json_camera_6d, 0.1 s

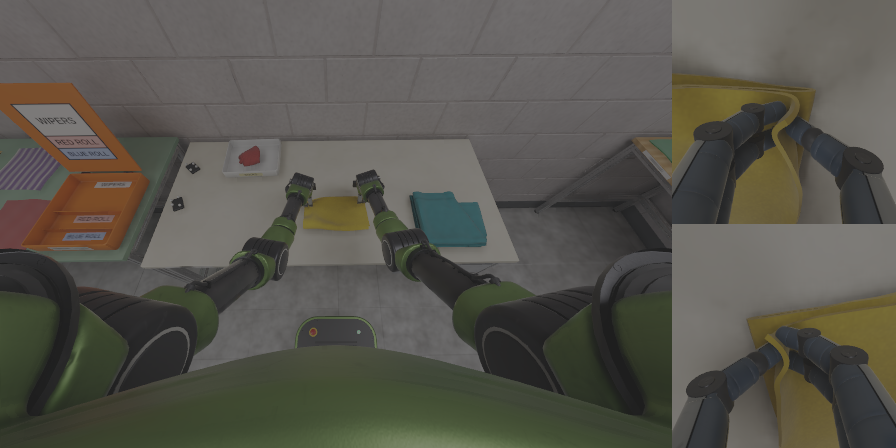R 118 -118 1063, 1 46 89, 0 89 -46, 0, tips 0 -7 145, 12 2 147, -12 5 147. L -128 -103 1056, 0 47 88, -5 -88 47, 0, tips 0 9 145, 12 -7 148, -12 -5 147. Base. Head 0 62. Camera 1724, 0 -47 -88
{"right": {"position": [0.118, -0.118, 1.063], "rotation": [1.000, -0.007, -0.003, 0.004, 0.888, -0.459], "gripper": 0.000, "thumb": [0.000, -0.007, 0.145], "index": [0.012, 0.002, 0.147], "middle": [-0.012, 0.005, 0.147]}, "left": {"position": [-0.128, -0.103, 1.056], "rotation": [-0.999, 0.045, -0.024, -0.051, -0.882, 0.468], "gripper": 0.000, "thumb": [0.000, 0.009, 0.145], "index": [0.012, -0.007, 0.148], "middle": [-0.012, -0.005, 0.147]}, "base": [0.000, 0.000, 0.000], "head": [-0.001, 1.083]}

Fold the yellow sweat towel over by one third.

{"right": {"position": [0.118, -0.118, 1.063], "rotation": [1.000, -0.006, -0.003, 0.004, 0.888, -0.459], "gripper": 0.000, "thumb": [0.000, 0.024, 0.124], "index": [0.012, -0.024, 0.130], "middle": [-0.012, -0.020, 0.132]}, "left": {"position": [-0.128, -0.100, 1.055], "rotation": [-0.999, 0.045, -0.024, -0.051, -0.882, 0.468], "gripper": 0.000, "thumb": [0.000, -0.024, 0.124], "index": [0.012, 0.022, 0.131], "middle": [-0.012, 0.021, 0.131]}, "base": [0.000, 0.000, 0.000], "head": [-0.002, 1.083]}
